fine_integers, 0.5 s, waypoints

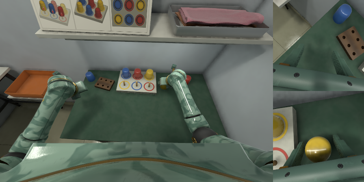R 548 -204 29, 50 1 -86, 4 -100 1, 71. L 418 331 119, 44 24 -87, 49 -87 1, 70. Base. Head 0 58. Camera 120 0 605, 53 0 -85, 0 -100 0
54767,-20427,2924,-30315,-608,-8173,7130,41817,33148,11888,-28217,-7424,-7610,7034,0,0,0,6,10123

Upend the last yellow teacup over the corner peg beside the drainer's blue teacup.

54804,-20425,2859,-30305,-622,-8168,5854,41813,33142,11896,-28216,-7424,-7612,7034,-6,13,6,3,10123
